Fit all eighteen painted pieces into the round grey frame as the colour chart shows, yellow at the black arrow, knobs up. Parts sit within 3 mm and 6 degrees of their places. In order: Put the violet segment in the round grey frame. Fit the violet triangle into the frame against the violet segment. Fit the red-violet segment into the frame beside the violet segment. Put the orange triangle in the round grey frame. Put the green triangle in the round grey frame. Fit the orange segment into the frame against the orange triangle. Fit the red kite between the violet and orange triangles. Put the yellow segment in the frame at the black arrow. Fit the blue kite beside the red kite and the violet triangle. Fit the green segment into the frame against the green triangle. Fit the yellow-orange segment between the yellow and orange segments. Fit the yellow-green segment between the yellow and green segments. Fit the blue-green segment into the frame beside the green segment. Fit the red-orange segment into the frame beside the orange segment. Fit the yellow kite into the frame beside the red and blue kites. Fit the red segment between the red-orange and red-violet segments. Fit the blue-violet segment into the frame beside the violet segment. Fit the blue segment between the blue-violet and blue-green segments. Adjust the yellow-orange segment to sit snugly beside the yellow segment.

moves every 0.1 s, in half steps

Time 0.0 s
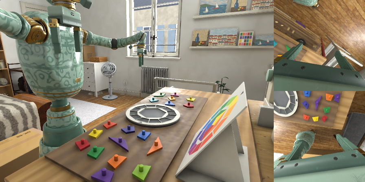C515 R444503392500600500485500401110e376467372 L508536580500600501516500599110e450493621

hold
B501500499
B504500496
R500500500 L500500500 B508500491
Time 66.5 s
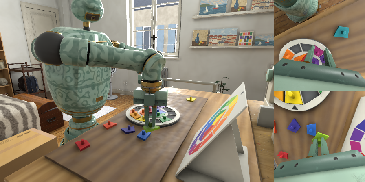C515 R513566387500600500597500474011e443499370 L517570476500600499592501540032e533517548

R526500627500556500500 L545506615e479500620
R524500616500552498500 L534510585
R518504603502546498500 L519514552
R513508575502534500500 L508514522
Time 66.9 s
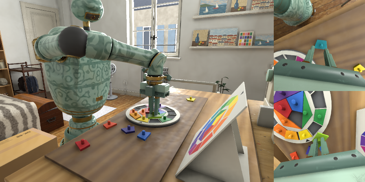C515 R518567412500600499580500440011e455496380 L524572495500600499592501540032e529518568

R508512544502520500500 L501510506
R505512519 L500506502
R501508506500502500500
R500504500
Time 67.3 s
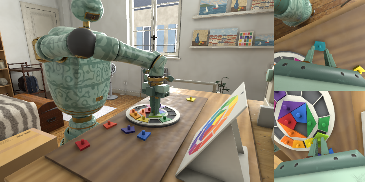C515 R519570418500600500574500433011e458496383 L525574496500600500592500540032e528518569

R498502500
hold
hold
hold
hold
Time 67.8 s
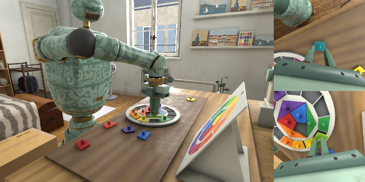C515 R519570418500600500574500433011e458497383 L525574496500600500592500540032e528518569

R500510502500500498500 L500510500
R497522504 L500520500
R497524504 L500524500
R500520502 L500522500
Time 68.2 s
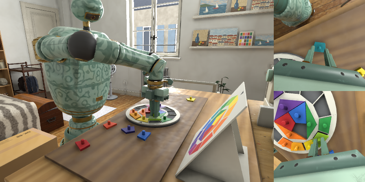C515 R519574419500600500574500433011e459499383 L525577496499600500592500540032e528521569

R500516502 L500516500
R498512502 L498510500
R498510500
R498508500 L500500500
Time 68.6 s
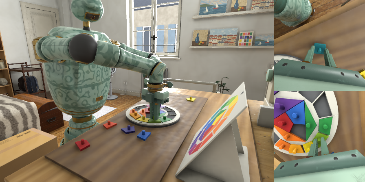C515 R519577419500600500574500433011e459501383 L525580496500600500592500540032e527522569

hold
hold
hold
R498500502500500500521 L498500500500500500468
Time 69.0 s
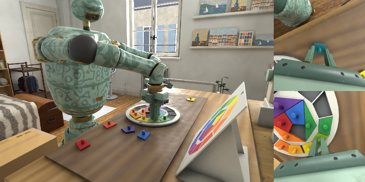C515 R519577419500600500574500433013e459501383 L525580496500600500592500540032e527522569

hold
hold
R500498500
R500494500 L500492500
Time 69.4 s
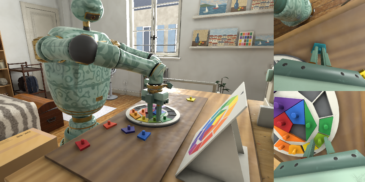C515 R519577419500600500574500433032e459501383 L525580496499600500592500540011e527522569

R500486500 L500480500
R498476500500498500500 L500466500
R496468499500496500500 L499454496
R484468499500482500500 L504452476500494500500
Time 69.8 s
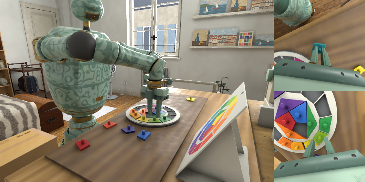C515 R518572419500600500576500435032e458499383 L525572495500600500591500540011e528518568

R466474496500460500500 L512460445500486500500
R448482493500436500500 L518474412500480500500
R432492492500416502500 L524488386500474500500
R422498492500404502500e449510456 L529496371500470500500
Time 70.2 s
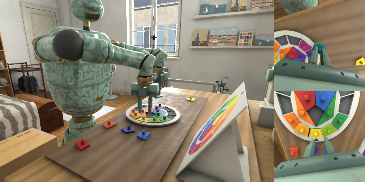C515 R506569417500600500598500482032e451498376 L530568475499600501583501555011e533514551

R418500492500398500500e444512458 L530498363498468498500
R419500490500398500500 L528500363498470498500
R416498491500398502500 L530498363498470498500
R416500491500398502500 L529502371496470497500
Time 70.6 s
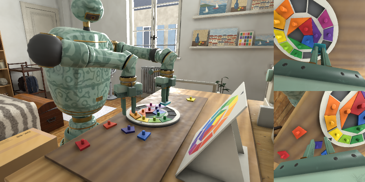C515 R489569415501600500584499554032e438501367 L536567446498600501569500572011e530513521

R418500492500396502500 L526504385496472497500
R422502492500404502500 L519506414496480497500
R432504494500416502500 L511510451497488495500
R450510497500438502500 L506512479
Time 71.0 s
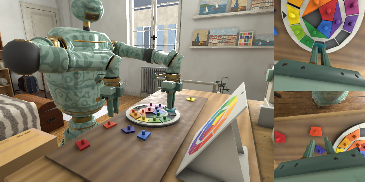C515 R474570414500600500532500595032e425505362 L539569430499600500559500581011e521512501

R470512499500464502500 L503510494
R486512498500484500500 L500506500500500500500
R494512499
hold
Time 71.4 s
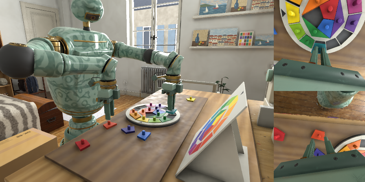C515 R471572413500600500521500598032e421508361 L539571430500600500559500581011e520513500

R500502502500500502500
hold
hold
hold
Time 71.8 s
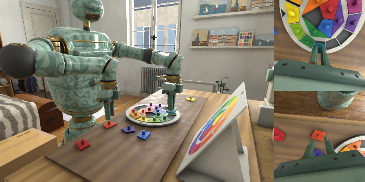C515 R471573414500600500521500598032e422508361 L539571430500600500559500581011e520513500

R496510499 L500510500
R492522501 L500522502
R492526501 L500526502
R494524501 L500520502
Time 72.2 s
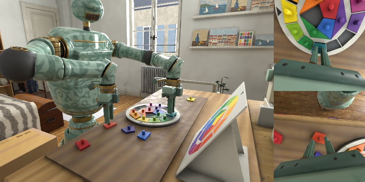C515 R470577413499600500521500598032e421510361 L539575430500600500559500581011e519515500

R496518501 L500514500
R498512502 L500512500
L500510502
L500508502
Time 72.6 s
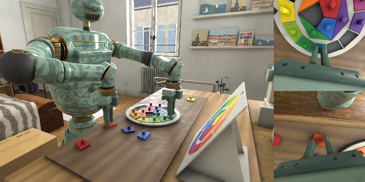C515 R469579414500600500521500598032e421512361 L539578430500600500559500581011e519517500

R500498500
L498500500
hold
hold
R498500500500500500468 L498500500500500500521
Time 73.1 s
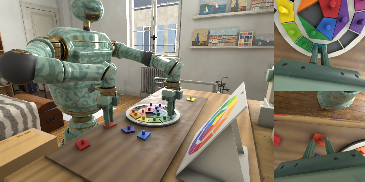C515 R470579413500600500521500598031e421512361 L539578430500600500559500581014e519517500

hold
hold
R500498502
R500492502 L500494500
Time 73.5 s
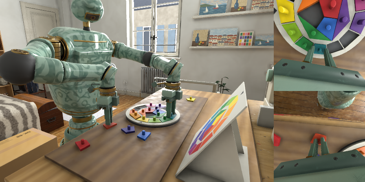C515 R469579414500600500521500598011e421512361 L539578430500600500559500581032e519517499

R500480502 L500486502
R500466502500502498500 L500476502
R502454502500504500500 L503468507
R506452509500518500500 L514468523
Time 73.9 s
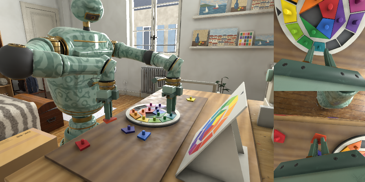C515 R470572414500600500524500597011e421508360 L539573431500600500559500581032e520515500

R515460521500542500500 L530474548
R522474534500566500500 L548482575
R531488544500588500500 L562492598
R536496549500600500500 L572498612
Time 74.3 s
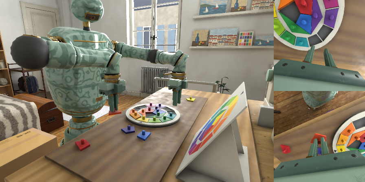C515 R475567421500600500571500571011e430502363 L551570448500600500559500581032e528514515

R536500551500604500500 L575502617
R534500551500604500500 L575500615
R534498551500606500500 L575498615
R536498551500606498500 L575500617
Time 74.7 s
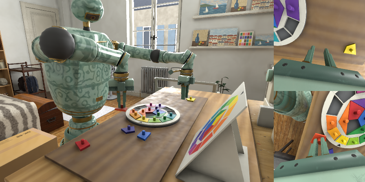C515 R483567432499600499600501500011e444497371 L568570472500600500559500581032e533515535

R536498551502606498500 L575500617
R534498551502606498500 L570502608
R534498551500606500500 L563504594
R536498551500604500500 L544508571
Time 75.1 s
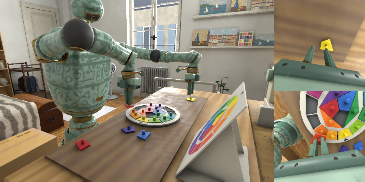C515 R491567443499600499571500429011e456490381 L582571494499600500559501581032e533515547

R536498551502604498500 L525512541
R530500546502598498500 L511512518
R528504539500586500500 L503508505
R521506530500566500500 L500504500
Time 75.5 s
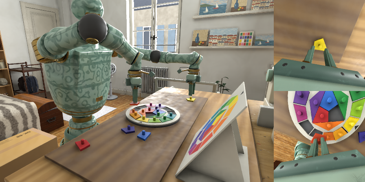C515 R498568452499600500510500401011e464485393 L585574498499600500559500581032e533516549

R513508519500538498500 L498502500
R503510509500516498500 L498500500
R500508502
R500504500
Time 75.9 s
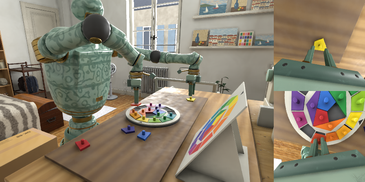C515 R499570454500600500498500400011e466484396 L584574498499600500559500581032e533517549

R498502500500500500500
hold
hold
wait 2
R498510502 L498508502
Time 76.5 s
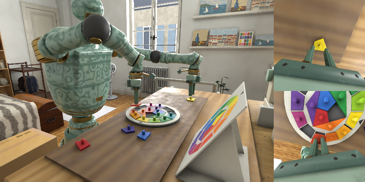C515 R499570454500600500498500400011e466485396 L584574498499600500559500581032e533517549

R496522501502502500500 L497520504
R496524499 L497526504
R496520499 L500524502
R498516502 L500516502
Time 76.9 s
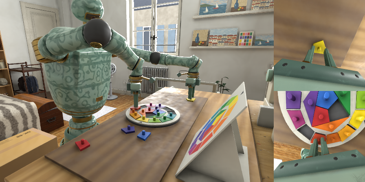C515 R498575454500600501497501400011e467488396 L584579499499600500559500581032e532519549

R498512502 L498510500
R498510500 L498504500
R498508500
hold
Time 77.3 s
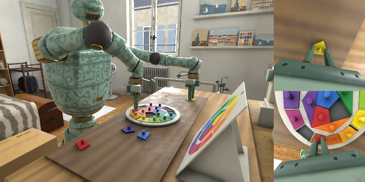C515 R498577454500600501497501400011e468490396 L584580498499600500559500581032e532520549

hold
R498500502
hold
R498500502500500500521 L500498500500500500468
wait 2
